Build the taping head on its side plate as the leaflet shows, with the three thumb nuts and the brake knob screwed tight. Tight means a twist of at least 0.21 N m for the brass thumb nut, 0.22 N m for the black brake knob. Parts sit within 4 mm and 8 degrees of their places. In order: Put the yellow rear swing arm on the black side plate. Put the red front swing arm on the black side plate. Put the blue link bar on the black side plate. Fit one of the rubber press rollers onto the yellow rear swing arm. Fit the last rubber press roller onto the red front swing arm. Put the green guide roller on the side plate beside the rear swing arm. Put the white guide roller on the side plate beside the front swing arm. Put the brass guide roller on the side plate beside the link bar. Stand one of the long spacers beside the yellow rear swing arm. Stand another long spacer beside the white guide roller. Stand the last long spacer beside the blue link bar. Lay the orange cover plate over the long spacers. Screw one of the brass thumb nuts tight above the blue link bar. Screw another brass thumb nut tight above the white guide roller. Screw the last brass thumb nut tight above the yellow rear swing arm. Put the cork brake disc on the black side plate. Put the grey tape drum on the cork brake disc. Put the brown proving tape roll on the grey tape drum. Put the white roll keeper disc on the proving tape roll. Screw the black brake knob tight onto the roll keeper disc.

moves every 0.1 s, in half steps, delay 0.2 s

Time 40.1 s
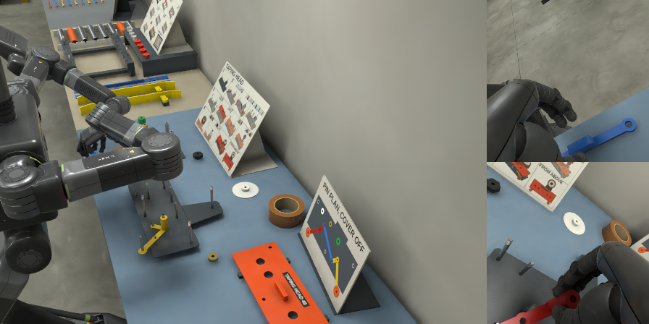C534 R423726577500600500595500531010t515532624i524553625m505560625r490536560l478542551e451672508 L363752638494599516592500538038t515479624i524427625m507426625r490459566l479461559e326675659

R499514498
hold
hold
hold
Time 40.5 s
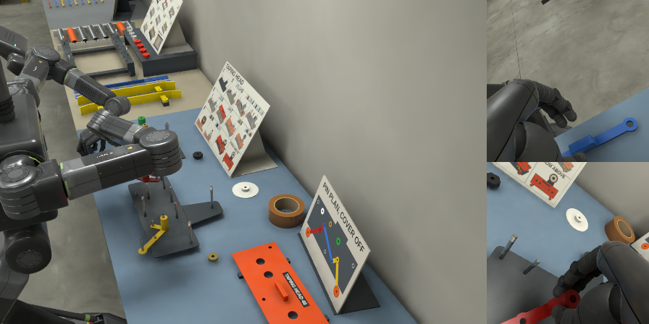C534 R423731577500600500595500530010t515532624i524553625m505560625r490536560l478542551e450671510 L363752637493599516592500538038t515479624i524427625m507426625r490459566l479461559e327675659

hold
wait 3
R500496496
hold
hold
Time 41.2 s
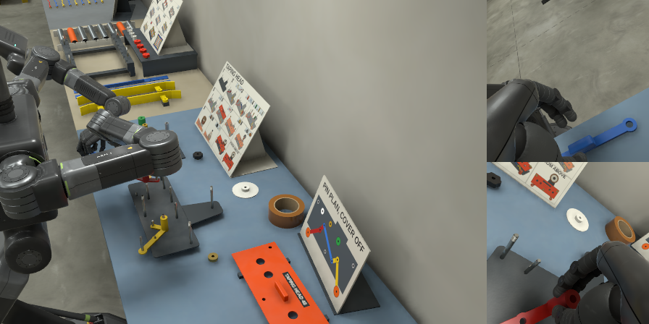C534 R422731577500600500595500530010t515532624i524553625m505560625r490536560l478542551e450671510 L363752638493599516592500538038t515479624i524427625m507426625r490459566l479461559e326675659

R501498497
hold
R500500500
R498504501504496500500
R499506503506490499500
R499508503506488499500
